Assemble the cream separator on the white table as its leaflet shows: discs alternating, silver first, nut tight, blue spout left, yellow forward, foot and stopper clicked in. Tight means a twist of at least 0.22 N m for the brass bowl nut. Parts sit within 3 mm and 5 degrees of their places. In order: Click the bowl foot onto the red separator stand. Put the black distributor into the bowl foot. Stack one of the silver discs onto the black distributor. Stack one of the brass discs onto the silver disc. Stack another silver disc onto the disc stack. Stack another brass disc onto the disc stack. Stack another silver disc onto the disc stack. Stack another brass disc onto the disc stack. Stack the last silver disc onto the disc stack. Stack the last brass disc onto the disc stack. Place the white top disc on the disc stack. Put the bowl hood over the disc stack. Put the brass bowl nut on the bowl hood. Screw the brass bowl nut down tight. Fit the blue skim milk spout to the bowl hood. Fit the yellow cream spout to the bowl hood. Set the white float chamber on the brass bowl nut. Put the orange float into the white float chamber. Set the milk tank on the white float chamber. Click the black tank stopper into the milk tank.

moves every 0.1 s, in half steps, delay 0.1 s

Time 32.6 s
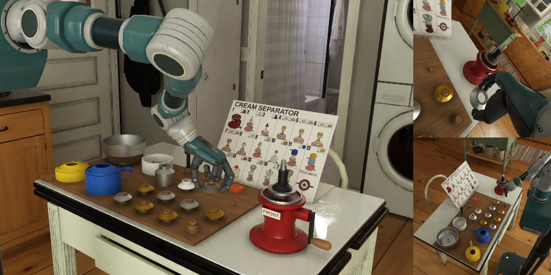C516 R506601503500600500599500486052t516513624i524580626m506581626r490541561l478540555e488506438

R566422494500496500500t500502500
R570426493m500499500r500499502l500499502
R574430492500496500500t500504500i500499500m500498499l500500501
R578438491500496500500t500505500r499500500
R582448491502494500500i500498501r500501499l500500499
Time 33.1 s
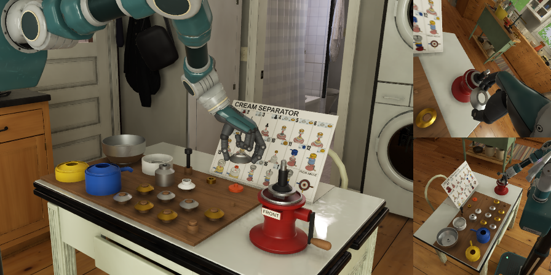C516 R525582501500600500599500489053t515512624i523580625m506580625r490540563l479539557e485481439

R581468489r500501498
R577490489500496498500i500497500m500497500
R560514493500496498500l501501499
R540526495
R520524496
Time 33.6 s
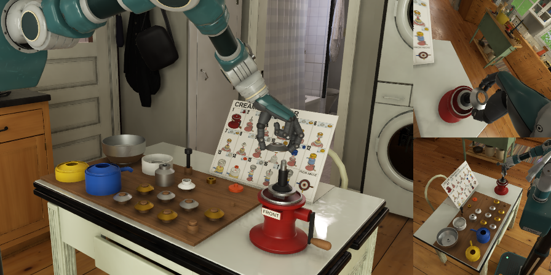C516 R546576498499600500600501493052t515513624i524580626m506580625r490541561l478540556e485481440

R506516499t499504500i500499500m500498500
Rt499503500
R498500498r500500501l500499501
Rt500503500
Rt501504500
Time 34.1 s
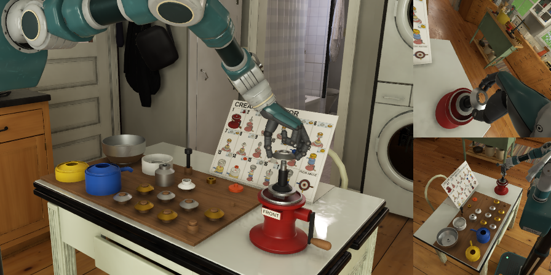C516 R550580498500600500600500493053t515512624i524580626m506580626r490541561l479540555e487486439

Rt501505500
hold
R496498501r500500499l500501499
hold
Rt500504500
Rt500503500
R496504501498498500500r500500501
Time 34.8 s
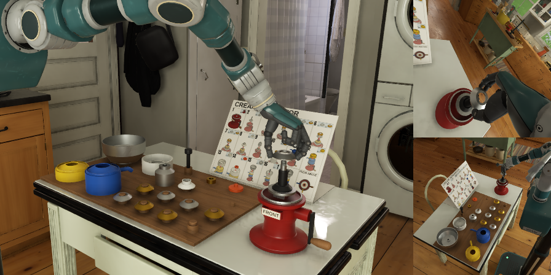C516 R550580498500600500600500493052t515513625i524580626m506580626r490541561l478540555e487487439

R496512501494498501500t500504500l501499501
R498524500494500501500t500505499
R498536498r500500499l501500500
R496544499
R496546499t500504500
